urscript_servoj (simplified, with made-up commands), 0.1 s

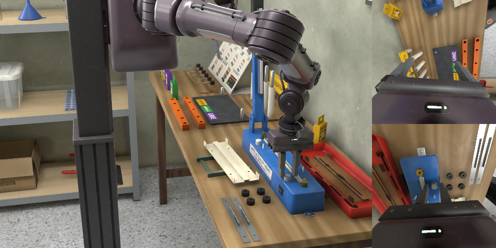R joints 87 56 -118 109 -61 -11 51, 400 -256 88, 0 0 -100, -100 1 0, 27. L joints 134 79 -132 126 -74 4 -150, 412 303 281, 19 -11 -98, -94 27 -22, 110. Torso joints 790. Base. Camera -105 -1372 726, 18 91 -38, 98 -20 -1
right: servoj([1.5116, 0.9730, -2.0574, 1.8942, -1.0623, -0.1978, 0.8867])
right: rq_move(192)
left: servoj([2.3338, 1.3709, -2.2954, 2.2055, -1.2942, 0.0624, -2.6162])
left: rq_move(0)
set_torso([0.790])
set_base([0.000, 0.000, 0.0000])

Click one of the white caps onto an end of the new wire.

right: servoj([1.4898, 0.9628, -2.0627, 1.8766, -1.0395, -0.2076, 0.8702])
left: servoj([2.3340, 1.3718, -2.2954, 2.2062, -1.2947, 0.0621, -2.6164])
set_base([0.000, 0.000, 0.0001])
